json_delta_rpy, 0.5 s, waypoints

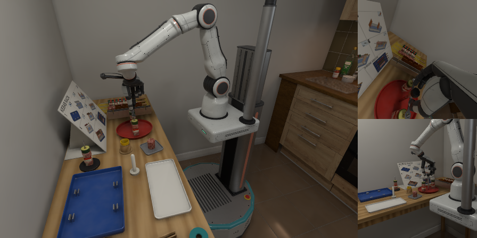R 517 -144 1021, -2 1 -100, -27 -96 -1, 45, tips 22 33 176, 34 99 178, 9 100 178, -14 57 94, -31 56 85. Base. Camera 679 871 1481, -36 -80 -48, -91 41 0

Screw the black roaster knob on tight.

{"arm": {"position": {"x": -1.5, "y": 1.1, "z": 0.0}, "rotation": {"roll": 0.0, "pitch": -0.9, "yaw": 52.8}, "grip": 0.24, "thumb": {"thumb_x": -0.5, "thumb_y": 5.9, "thumb_z": -1.0}, "index": {"index_x": -0.5, "index_y": -4.7, "index_z": -0.5}, "middle": {"middle_x": 0.0, "middle_y": -4.1, "middle_z": -0.5}, "ring": {"ring_x": 0.0, "ring_y": 0.0, "ring_z": -0.2}, "little": {"little_x": 0.4, "little_y": -0.1, "little_z": -0.4}}, "base": {"forward": -0.1, "left": 0.4, "turn_left": 0.0}}
